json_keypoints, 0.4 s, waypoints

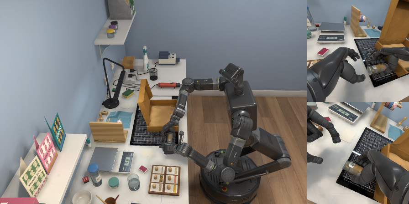R 536 136 37, -17 27 -95, 99 2 -17, 49, tips 15 14 124, 21 77 125, 4 78 125, -13 78 122, -27 77 109. L 539 242 83, 0 -71 -71, -100 0 0, 58, tips 15 -10 124, 24 -84 125, 6 -83 125, -10 -40 66, -21 -39 59. Base. Camera 494 1442 1436, 8 -78 -63, -100 -7 -5
{"right": {"points": [556.1, 102.8, 151.0, 501.8, 134.9, 43.2, 569.8, 136.3, 31.5], "thumb": [14.9, 13.7, 123.9], "index": [20.9, 77.4, 125.1], "middle": [4.1, 77.8, 125.1], "ring": [-12.7, 78.0, 122.0], "little": [-27.4, 76.9, 109.3]}, "left": {"points": [538.6, 326.7, 167.5, 499.6, 241.7, 82.7, 577.9, 241.9, 82.7], "thumb": [15.1, -10.1, 124.2], "index": [23.8, -83.7, 125.3], "middle": [5.8, -83.0, 125.3], "ring": [-9.9, -40.2, 65.9], "little": [-21.1, -39.4, 59.5]}, "base": [0.0, 0.0, 0.000]}

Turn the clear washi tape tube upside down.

{"right": {"points": [565.1, 88.4, 201.9, 507.3, 120.2, 94.7, 582.1, 121.8, 81.7], "thumb": [14.9, 10.7, 123.9], "index": [20.9, 81.9, 125.0], "middle": [4.1, 82.2, 125.0], "ring": [-12.7, 82.8, 122.0], "little": [-27.8, 84.8, 109.2]}, "left": {"points": [538.4, 326.5, 167.9, 499.4, 241.6, 83.0, 577.8, 241.7, 83.0], "thumb": [15.2, -9.9, 124.2], "index": [23.8, -83.6, 125.0], "middle": [5.8, -83.7, 125.3], "ring": [-9.5, -40.4, 66.1], "little": [-20.9, -39.4, 59.5]}, "base": [0.0, -0.2, 0.000]}
